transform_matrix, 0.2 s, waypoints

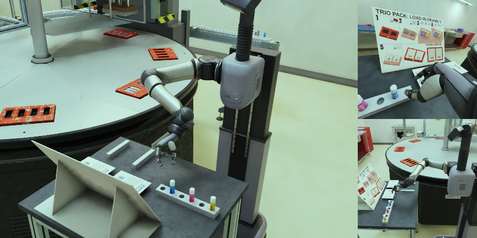R 584 -50 997, 46 45 -77, 70 -71 0, 18, tips 12 18 104, 13 61 105, 5 36 62, -8 34 56. Base. Camera 1545 567 1791, -76 -45 -47, -52 85 3
matrix: 0.547 0.703 0.455 0.584 0.536 -0.711 0.454 -0.050 0.643 -0.005 -0.766 0.997; gripper: 0.018; thumb: 0.012 0.018 0.104; index: 0.013 0.061 0.105; middle: 0.005 0.036 0.062; ring: -0.008 0.034 0.056
base: 0.000 0.000 0.000

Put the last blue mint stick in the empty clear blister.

matrix: 0.545 0.702 0.458 0.599 0.537 -0.712 0.452 -0.028 0.644 -0.001 -0.765 0.982; thumb: 0.012 0.017 0.104; index: 0.012 0.060 0.105
base: 0.001 0.000 0.000
